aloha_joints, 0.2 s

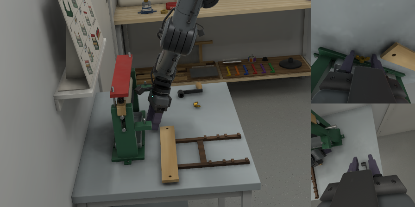R joints -57 18 -3 124 2 -39 17, 193 -281 956, 47 0 -88, 0 -100 0, 32. L joints 21 4 -95 60 -6 -60 -65, 273 -23 776, 31 8 -95, -26 96 0, 52. Torso joints 674. Base. Camera 195 1562 1648, 3 -89 -45, -100 1 -9
[0.368, 0.071, -1.661, 1.048, -0.110, -1.054, -1.136, 0.55, -0.997, 0.317, -0.057, 2.171, 0.041, -0.684, 0.293, 0.34, 0.674, 0.000, 0.000, 0.000]

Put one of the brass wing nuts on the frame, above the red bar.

[0.367, 0.069, -1.661, 1.043, -0.110, -1.051, -1.136, 0.12, -0.998, 0.318, -0.056, 2.172, 0.041, -0.684, 0.293, 0.34, 0.674, 0.000, 0.000, 0.000]
